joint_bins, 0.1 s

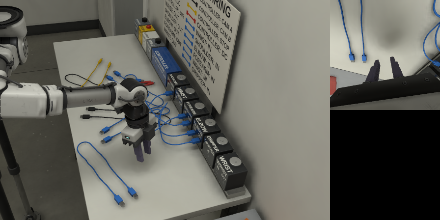R joints 100 103 -100 117 87 -71 68, 585 -326 887, 12 -13 -98, 77 64 1, 30. Torso joints 638. Base. Camera 364 -1055 1696, 28 72 -64, 95 -31 6

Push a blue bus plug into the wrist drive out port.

136 127 126 128 124 128 140 69 128 128 128 128
